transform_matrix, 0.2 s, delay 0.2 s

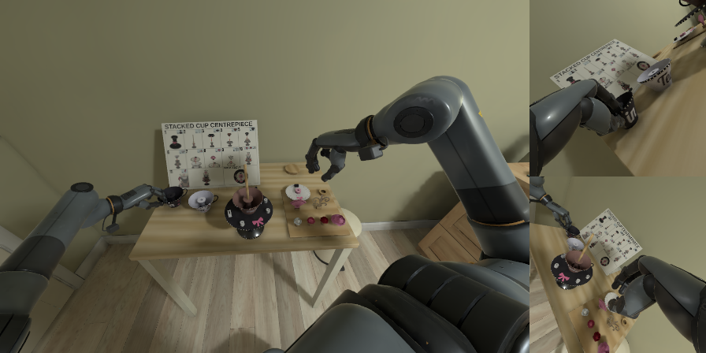R 336 -358 1041, 13 0 -99, 99 1 13, 19, tips 17 29 123, 25 65 125, 6 65 125, -13 40 66. L 752 22 789, 20 -47 -86, -31 80 -51, 0, tips 16 -41 123, 24 -55 124, 6 -55 124, -13 -40 61. Base. Head -34 39. Camera 121 -48 1306, 65 -44 -62, -56 -83 0
right matrix: -0.014 0.992 0.128 0.336 1.000 0.014 -0.001 -0.358 -0.002 0.128 -0.992 1.041; gripper: 0.019; thumb: 0.017 0.029 0.123; index: 0.025 0.065 0.125; middle: 0.006 0.065 0.125; ring: -0.013 0.040 0.066
left matrix: -0.929 -0.312 0.201 0.752 -0.371 0.799 -0.474 0.022 -0.013 -0.514 -0.858 0.789; gripper: 0.000; thumb: 0.016 -0.041 0.123; index: 0.024 -0.055 0.124; middle: 0.006 -0.055 0.124; ring: -0.013 -0.040 0.061
base: 0.000 0.000 0.000
head: -0.592 0.673

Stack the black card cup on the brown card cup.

right thumb: 0.017 0.030 0.123; middle: 0.006 0.064 0.125
left matrix: -0.929 -0.312 0.201 0.752 -0.371 0.799 -0.474 0.021 -0.013 -0.515 -0.857 0.801; thumb: 0.023 -0.078 0.101; index: 0.022 -0.033 0.114; middle: 0.006 -0.036 0.113; ring: -0.013 -0.041 0.058
